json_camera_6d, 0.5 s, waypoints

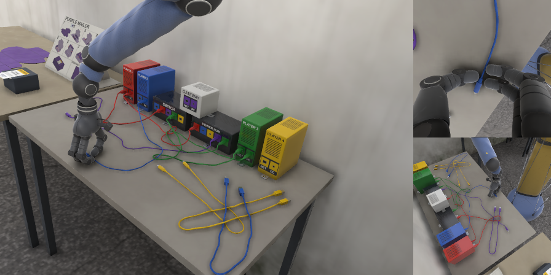R -396 70 1146, -11 86 49, -36 43 -83, 11, tips 0 -18 158, 15 16 160, -15 16 160. Base. Camera 673, 11 -86 -50
{"arm": {"position": [-0.396, 0.070, 1.146], "rotation": [0.927, 0.268, -0.261, -0.357, 0.426, -0.831], "gripper": 0.011, "thumb": [0.000, -0.018, 0.158], "index": [0.015, 0.016, 0.160], "middle": [-0.015, 0.016, 0.160]}, "base": [0.000, 0.000, 0.000]}

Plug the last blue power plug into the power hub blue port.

{"arm": {"position": [-0.396, 0.072, 1.146], "rotation": [0.928, 0.267, -0.261, -0.356, 0.425, -0.832], "gripper": 0.000, "thumb": [0.000, -0.011, 0.158], "index": [0.015, 0.007, 0.160], "middle": [-0.015, 0.007, 0.160]}, "base": [0.000, 0.000, 0.000]}
